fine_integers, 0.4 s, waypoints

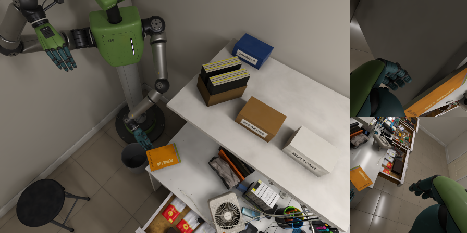R 413 -215 1449, 0 0 -100, 92 40 0, 96, tips 15 -12 123, 21 106 124, 4 106 125, -13 107 122, -28 104 102. L 588 39 768, 92 35 17, -11 -19 98, 64, tips 15 -7 125, 21 -86 125, 4 -86 125, -12 -87 122, -26 -84 111. Camera 1136 29 2094, -47 15 -87, 26 96 3
41336,-21535,144948,-17239,-26258,-12,9600,1494,-1203,12306,2111,10565,12424,394,10632,12533,-1255,10668,12163,-2815,10435,10223,58832,3852,76777,10254,12805,16701,6387,1525,-715,12463,2097,-8619,12544,390,-8585,12500,-1244,-8705,12158,-2621,-8386,11057

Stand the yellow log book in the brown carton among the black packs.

41329,-21534,144957,-17238,-26261,-18,9600,1492,-1200,12307,2112,10562,12425,393,10631,12533,-1256,10666,12164,-2816,10434,10224,59216,3627,76352,11000,11997,16681,6418,1522,-705,12460,2078,-8659,12539,391,-8561,12502,-1247,-8685,12158,-2739,-8921,10950
